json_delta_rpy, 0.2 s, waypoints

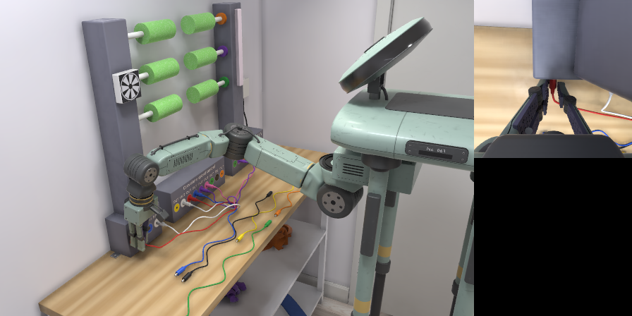R 696 357 58, 20 -4 -98, 3 -100 4, 16. Base. Camera -66 1091 753, 46 -79 -40, -87 -49 -3

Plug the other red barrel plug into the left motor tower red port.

{"arm": {"position": {"x": -0.1, "y": 0.1, "z": 0.2}, "rotation": {"roll": 0.0, "pitch": 0.1, "yaw": -0.1}, "grip": 0.22}, "base": {"forward": -0.1, "left": 0.0, "turn_left": 0.0}}
